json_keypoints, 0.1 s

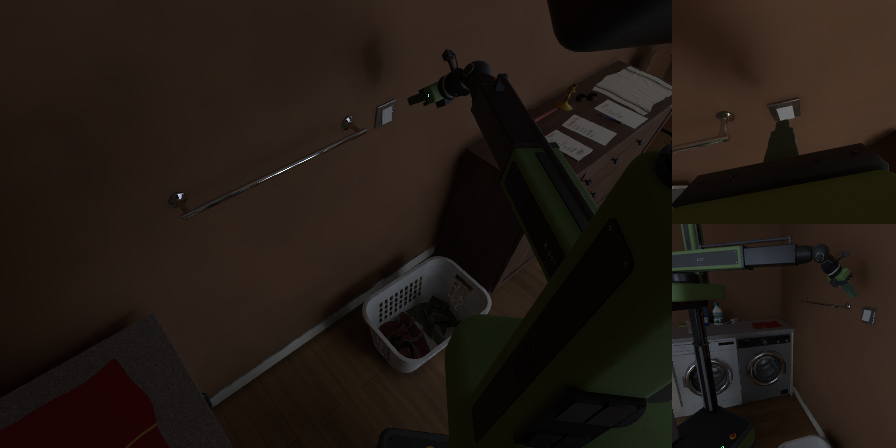R 908 274 1302, 53 53 -66, 71 -71 0, 0. Camera -285 397 2034, 67 5 -74, 11 -99 3
{"arm": {"points": [844.7, 210.6, 1380.9, 901.3, 281.4, 1301.7, 915.4, 267.3, 1301.7]}}

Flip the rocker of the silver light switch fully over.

{"arm": {"points": [844.4, 210.1, 1365.5, 900.8, 281.0, 1286.2, 915.3, 266.6, 1286.2]}}
